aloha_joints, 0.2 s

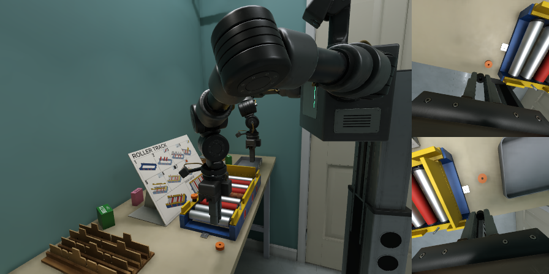R joints 93 38 -120 135 -67 -18 14, 350 -258 114, 0 0 -100, -18 -98 0, 17. L joints 99 49 -123 116 -64 -6 -36, 439 343 123, 0 0 -100, -18 -98 0, 17. Torso joints 854. Base. Camera 327 861 452, 24 -95 -18, -97 -23 -5
[1.722, 0.850, -2.142, 2.029, -1.111, -0.103, -0.630, 0.15, 1.625, 0.661, -2.102, 2.364, -1.172, -0.312, 0.241, 0.15, 0.854, 0.000, 0.000, 0.000]

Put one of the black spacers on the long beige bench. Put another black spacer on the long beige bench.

[1.625, 0.876, -2.163, 1.899, -1.035, -0.137, -0.780, 0.10, 1.503, 0.712, -2.122, 2.254, -1.120, -0.401, 0.077, 0.10, 0.853, 0.000, 0.000, 0.000]
